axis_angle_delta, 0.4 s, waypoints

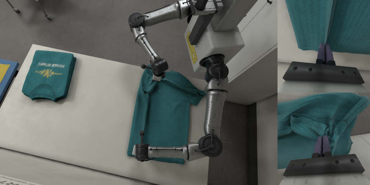R 316 118 74, 0 -1 -100, -35 -94 1, 3. L 483 569 42, 0 0 -100, -94 34 0, 3. Base. Camera 534 575 1138, -8 -33 -94, -99 14 3

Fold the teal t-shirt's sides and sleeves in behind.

right position: -0.8 1.8 -1.0; rotation: -0.93 0.36 -0.01 8.1; gripper: 0.1
left position: -0.1 0.0 -0.5; rotation: -0.33 -0.94 0.01 8.3; gripper: 0.0
